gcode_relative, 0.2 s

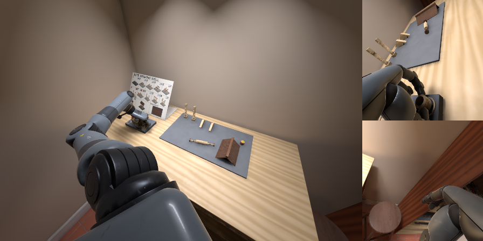R 540 -275 1139, 0 0 -100, 100 0 0, 96, tips 17 -13 122, 29 106 123, 6 107 125, -18 107 121. L 182 740 835, 0 0 -100, -90 43 0, 9, tips 17 -28 107, 25 -62 109, 6 -45 63, -14 -43 57. Base. Head 60 39. Camera 93 74 1399, 39 67 -63, 87 -50 0

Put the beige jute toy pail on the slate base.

T2 G91 G1 X0.0 Y-0.1 Z-4.0 A0.0 B0.0 C0.0 S0.0
